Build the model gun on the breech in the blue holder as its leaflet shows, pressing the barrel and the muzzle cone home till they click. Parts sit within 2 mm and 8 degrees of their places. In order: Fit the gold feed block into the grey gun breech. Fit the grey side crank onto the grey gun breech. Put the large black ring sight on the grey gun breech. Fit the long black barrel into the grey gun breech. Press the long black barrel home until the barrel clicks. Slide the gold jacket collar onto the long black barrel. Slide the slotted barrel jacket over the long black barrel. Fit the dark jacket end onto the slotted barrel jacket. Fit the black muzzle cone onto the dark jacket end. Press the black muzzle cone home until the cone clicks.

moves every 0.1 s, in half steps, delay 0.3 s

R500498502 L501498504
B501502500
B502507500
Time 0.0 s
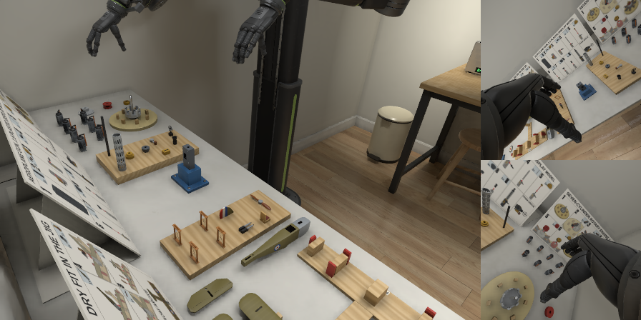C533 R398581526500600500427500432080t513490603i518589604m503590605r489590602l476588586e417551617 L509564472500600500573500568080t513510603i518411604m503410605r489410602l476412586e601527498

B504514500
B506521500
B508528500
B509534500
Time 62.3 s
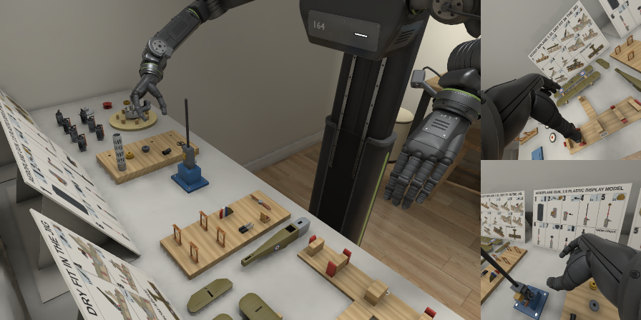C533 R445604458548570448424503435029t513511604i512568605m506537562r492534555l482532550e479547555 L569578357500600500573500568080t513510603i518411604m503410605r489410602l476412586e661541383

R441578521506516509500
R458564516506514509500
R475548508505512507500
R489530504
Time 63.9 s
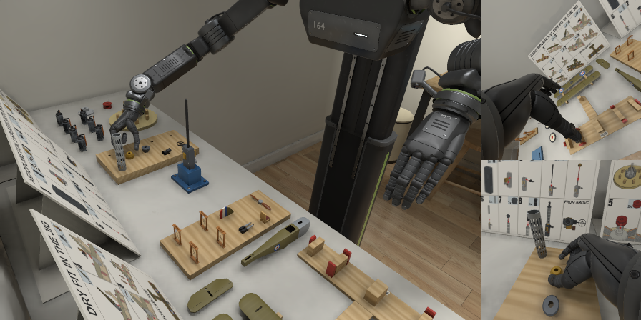C533 R423635465533577445414500449021t513516604i512563605m506537562r492534555l482532550e484568537 L569578357500600500573500568080t513510603i518411604m503410605r489410602l476412586e661541383

Rt500504500i500494500
Rt500504500i501494500
Rt500504500i501494500
Rt500504500i501494500
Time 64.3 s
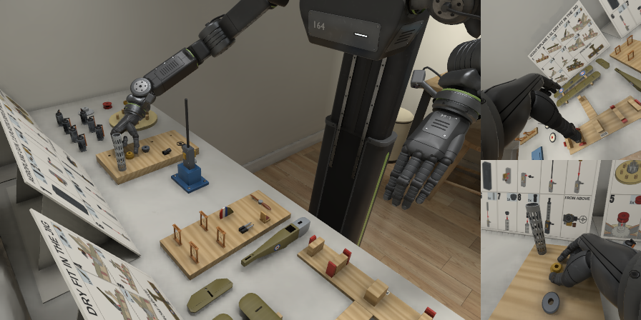C533 R423637464533577445414500449014t513520604i512557606m506537562r492534555l482532550e484570535 L569578357500600500573500568080t513510603i518411604m503410605r489410602l476412586e661541383

Rt499502500i500494500
Rt500503499i500495498
Rt500504499m500500498r500500498l500501499
Rt500508498i501494498m500500497l500501498
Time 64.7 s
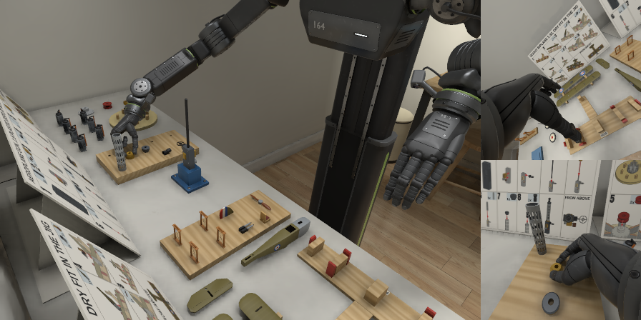C533 R423637464533577445414500449008t513523605i513551606m506537562r492534555l482532550e484570535 L569578357500600500573500568080t513510603i518411604m503410605r489410602l476412586e661541383

Rr500500497
Rm500500497l500500498
hold
R500500502
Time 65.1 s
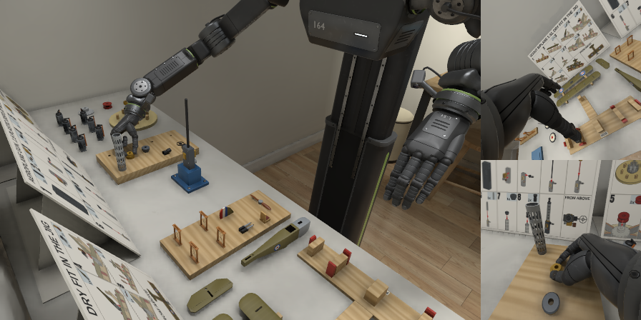C533 R423637464533577445414500449007t513524604i513550605m506537560r492534554l482533548e484570535 L569578357500600500573500568080t513510603i518411604m503410605r489410602l476412586e661541383

hold
Rt501507499r500501499l501501499
hold
R502494502
R502486500
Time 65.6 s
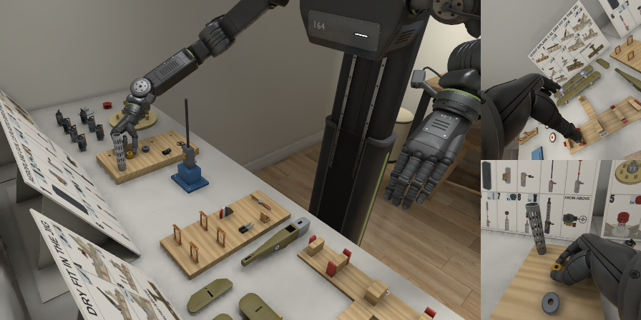C533 R423637464533577445414500449007t513524604i513550606m506537558r492534552l482533547e484570535 L569578357500600500573500568080t513510603i518411604m503410605r489410602l476412586e661541383

R508468499500496500500
R515450493500490500500e485466531
R530430489500488500500
R548414481500486500500
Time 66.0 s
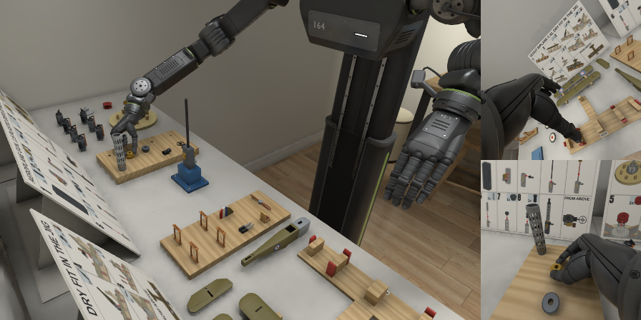C533 R423636464533577445414500449007t513524605i513550606m506537558r492535551l482534546e484569536 L569578357500600500573500568080t513510603i518411604m503410605r489410602l476412586e661541383

R565400474498486500500t500507498i501493498
R576390468498484498500t500508498i501492498m500500499r500500499
R583388465498484498500t500509498i501491498m500500498l500500499
R585386465500486498500t501509498i502490497r500501498
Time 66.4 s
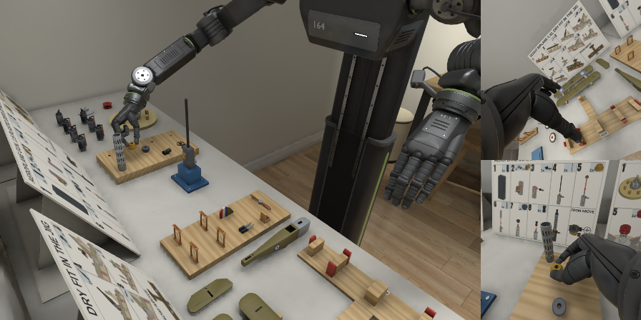C533 R428626462536577447417500444007t513524605i513550606m506537558r492535551l482534546e482561544 L569578357500600500573500568080t513510603i518411604m503410605r489410602l476412586e661541383

R587388464500486498500m500500498l500500499
R589388462500486498500
R591390462498486498500i501491497r500500499l500500499
R591394462498484498500
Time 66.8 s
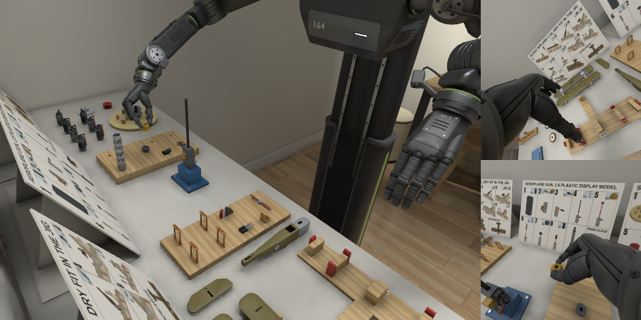C533 R441607457540577450422500437006t512525605i513550606m506537556r492535550l482534545e478546553 L569578357500600500573500568080t513510603i518411604m503410605r489410602l476412586e661540383

R585408465498484498500
R576428468500484500500
R558454473500486500500
R543478480500486500500
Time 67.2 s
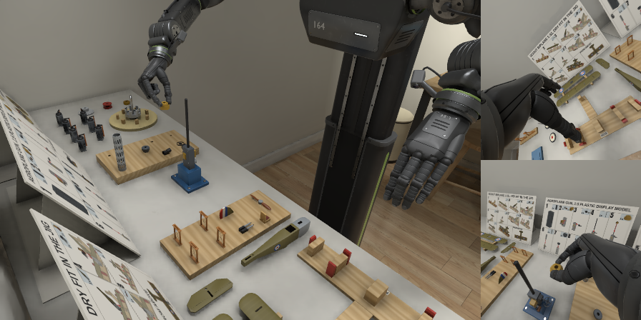C533 R457588450544577454428500431006t513524605i513549606m506537555r492535549l482534544e476536556 L569578357500600500573500568080t513510603i518411604m503410605r489410602l476412586e661540383

R527498489498488498500
R515508495t501508498i501493498m500500499
R506508499500496498500t501506498i501495498m499500500l500500501
R502504502500498500500m500500501r500500501
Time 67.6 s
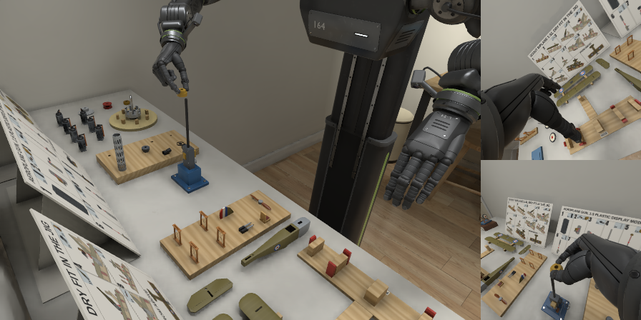C533 R468578445548577458434500425006t513524605i513549606m506537555r492535549l482534544e475535555 L569578357500600500573500568080t513510603i518411604m503410605r489410602l476412586e661540383

Rt501507498i501494498m500500502
Rr500499502l500500501
hold
hold
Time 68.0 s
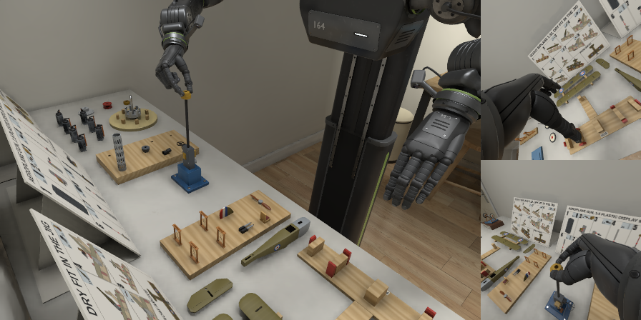C533 R470579445550576459437500423007t513524605i513550606m505537555r492535549l482534545e475537554 L569578357500600500573500568080t513510603i518411604m503410605r489410602l476412586e661541383

R500506502
R501512504
hold
hold
hold
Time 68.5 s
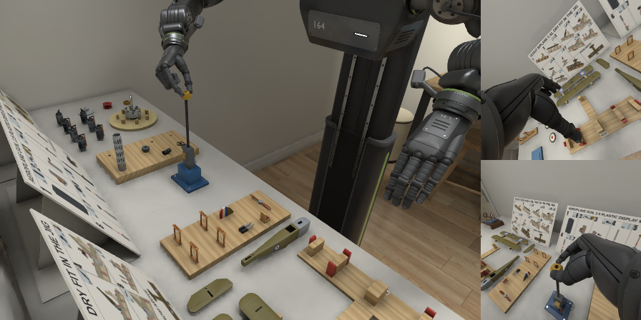C533 R470580445550577459437500422007t513524604i513550606m506537556r492534551l482534546e475537554 L569578357500600500573500568080t513510603i518411604m503410605r489410602l476412586e661541383

R502500500498500502500
hold
hold
hold
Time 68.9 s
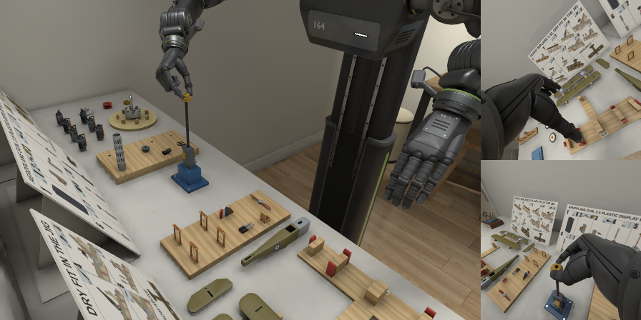C533 R470581445550577459437500422007t513524604i513550606m506537556r492534551l482534546e475537554 L569578357500600500573500568080t513510603i518411604m503410605r489410602l476412586e661541383

R502506502
R502512502
R500516502
R500520502
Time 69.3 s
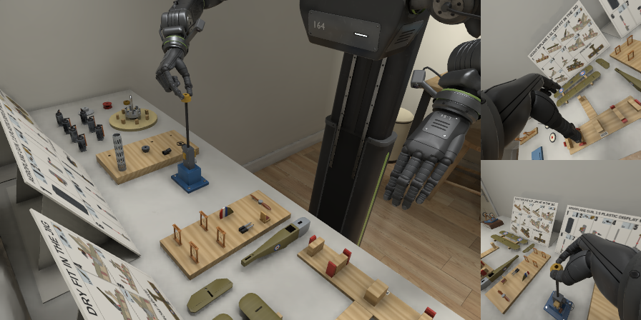C533 R470581445549577459437499422007t513524604i513550606m506537556r492534551l482534546e475537554 L569578357500600500573500568080t513510603i518411604m503410605r489410602l476412586e661541383

R500536502
R502554502500500502500
R502570502
R502578502
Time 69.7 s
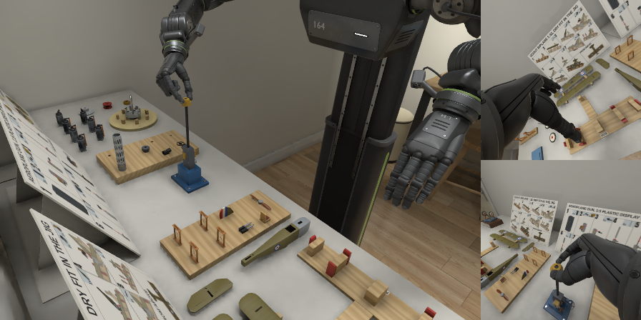C533 R470585445549577459437499422007t513524604i513550606m506537556r492534551l482534546e476539554 L569578357500600500573500568080t513510603i518411604m503410605r489410602l476412586e661540383

R500584502e505538483
R500584500i501493498
R500576502t501508498i501492498
R500564502t501509498i501491498r499501499
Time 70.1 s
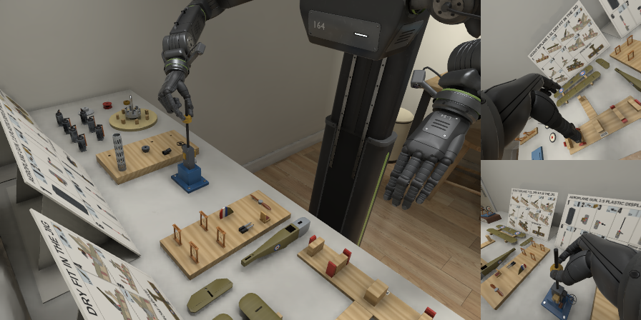C533 R470597445549577459437498422007t513524604i513550606m506537556r492534551l482534546e477544552 L569578357500600500573500568080t513510603i518411604m503410605r489410602l476412586e661541383

R500548502t501510498i501491497m500500499l501500499
R502534502r500501498
R500522502t501509498m500500498
R500512502t501507498i501493498m500500499
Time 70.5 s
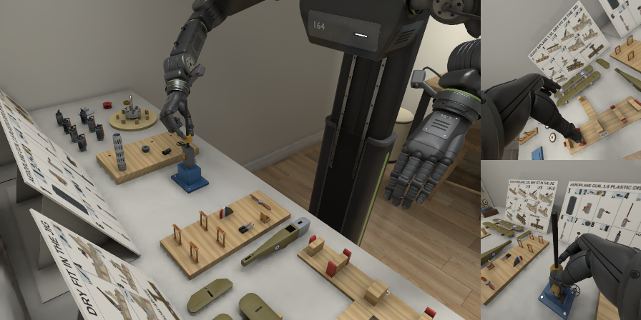C533 R470610445549577459437498422006t513525604i513550606m506537556r492535550l482534546e478551549 L569578357500600500573500568080t513510603i518411604m503410605r489410602l476412586e661541383

R500506502500500502500t501506499i501494499m500500501r500500501
Rl500500501
Ri501494498
Rt500507498r500499501
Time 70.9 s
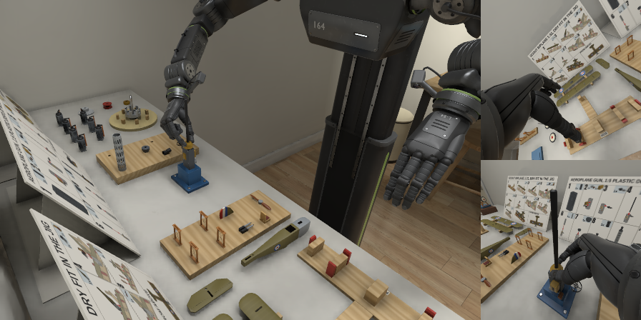C533 R470614445549577459437498422006t513524605i513550606m506537555r492535549l482534545e479553548 L569578357500600500573500568080t513510603i518411604m503410605r489410602l476412586e661541383

hold
hold
hold
Rt500505499i501495499m500500501
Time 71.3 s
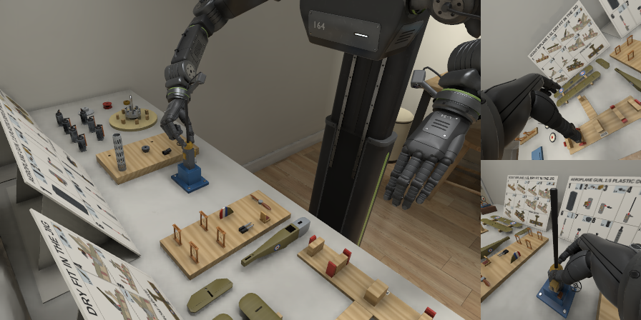C533 R470615445548577459437498422007t513524605i513550606m506537556r492535550l482534545e479553548 L569578357500600500573500568080t513510603i518411604m503410605r489410602l476412586e661541383

Rt500502500i500498500m500500501
Rt500499500i500501500m500500499
Rt500499500m500500499
Rt500498500i500502500
Rt500498500i500503500
Rt500494500i499508500m500500501r500500501l500500501
Rt500488499i500512499m500499503r500500502
Rt500485499i500515499l500500502
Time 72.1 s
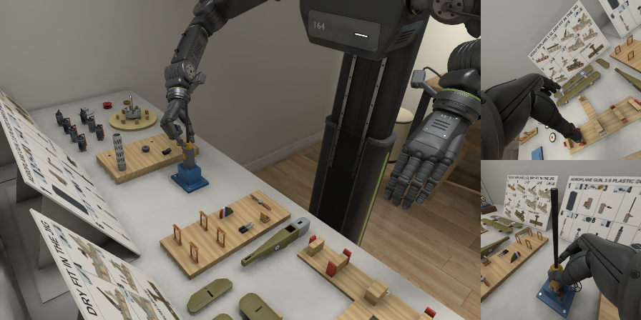C533 R470615445548577459437498422009t513523605i513552606m506537556r492534551l482534545e479553548 L569578357500600500573500568080t513510603i518411604m503410605r489410602l476412586e661541383

Rt500491500m500499503r500500502
Rm500500503
Rm500500503r500500502l500500501
Rt500501500l500500501
